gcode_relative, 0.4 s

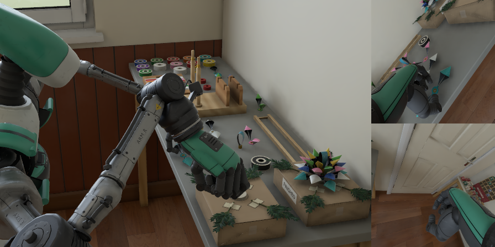R 472 -325 253, 0 0 -100, 80 -60 0, 5, tips 18 33 106, 18 61 108, 7 43 74, -10 40 66, -22 39 59. L 544 309 4, 3 0 -100, -93 37 -3, 15, tips 17 -26 106, 17 -69 107, 6 -43 75, -10 -40 66, -22 -39 59. Base. Camera 234 -1103 774, 20 89 -42, 98 -22 0

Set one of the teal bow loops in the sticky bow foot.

T1 G91 G1 X0.0 Y0.0 Z0.0 A0.0 B0.0 C0.0 S4.5
T2 G91 G1 X0.7 Y-0.1 Z-8.9 A0.0 B0.0 C0.0 S15.8
